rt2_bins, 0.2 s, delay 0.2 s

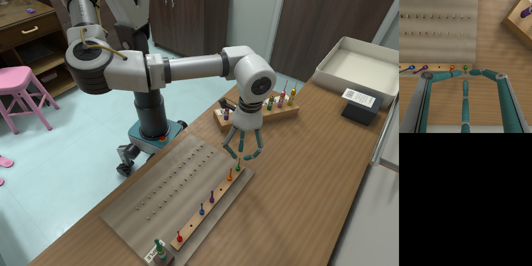R 625 -317 111, 0 0 -100, 67 74 0, 24, tips 0 -18 199, 16 9 199, -16 10 199. Base. Camera 724 -790 724, -31 60 -74, 89 45 -1

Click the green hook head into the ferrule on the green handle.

0 128 128 116 128 128 128 221 128 128 128 128 128 128 128 128 128 128 128 128
